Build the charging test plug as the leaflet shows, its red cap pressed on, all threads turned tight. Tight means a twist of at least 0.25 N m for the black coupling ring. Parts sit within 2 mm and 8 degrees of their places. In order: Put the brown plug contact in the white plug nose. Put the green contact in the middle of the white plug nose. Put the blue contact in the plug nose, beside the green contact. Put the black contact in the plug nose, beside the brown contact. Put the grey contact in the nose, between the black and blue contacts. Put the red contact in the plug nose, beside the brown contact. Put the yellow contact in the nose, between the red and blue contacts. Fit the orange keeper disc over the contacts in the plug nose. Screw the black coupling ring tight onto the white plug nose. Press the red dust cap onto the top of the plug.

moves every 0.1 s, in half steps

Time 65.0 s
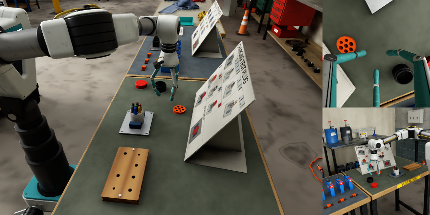C536 R507628451500600500461500592061t500463699i532519700m468518699e459537374

R517496473e498496489
R532496447
R541496430
R545496423
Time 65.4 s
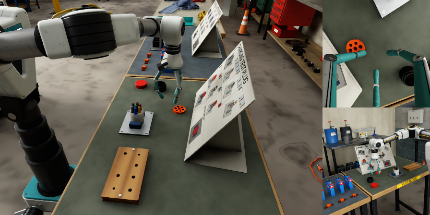C536 R511628444500600500461500592061t500463699i532519700m468518699e459537370

R544496425
R535498439
R524500458
R515500476
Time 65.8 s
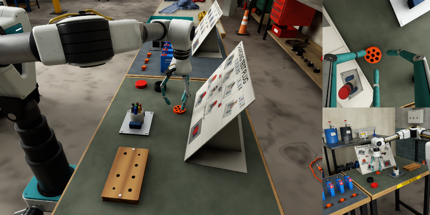C536 R517628433500600500461500592061t500463699i532519700m468518699e458539364

hold
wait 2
R498498502
hold
R496504501
